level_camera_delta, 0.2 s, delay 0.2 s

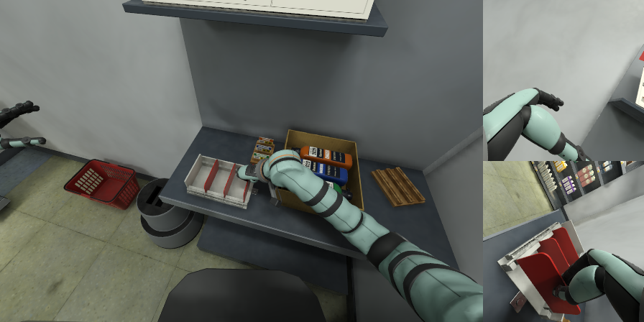R 23 525 333, 8 94 33, -95 -2 31, 0, tips 11 33 104, 14 43 105, 4 45 104. L -414 245 289, 81 2 58, 56 22 -80, 81, tips 13 10 103, 18 -89 104, 3 -89 105. Base. Head 1 48. Camera 1421, 0 79 62, 100 0 0

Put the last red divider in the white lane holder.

R501501500500500501500t503515494i502487494m500498499 L500500500 B500500500
